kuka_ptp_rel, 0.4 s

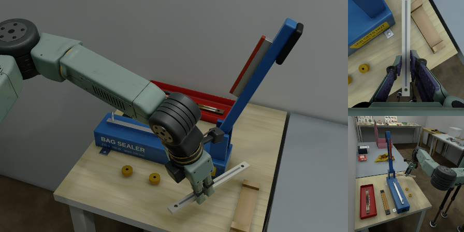R joints 4 101 89 120 97 80 -75, 453 -436 74, 20 -25 -95, -78 -63 0, 17. Torso joints 618. Base. Camera -114 -377 736, 77 0 -63, 3 -100 3

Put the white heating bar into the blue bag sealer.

PTP_REL {A1 -11.78, A2 -1.21, A3 -3.82, A4 5.52, A5 -4.06, A6 -2.74, A7 20.53}
GRIP(9.2)
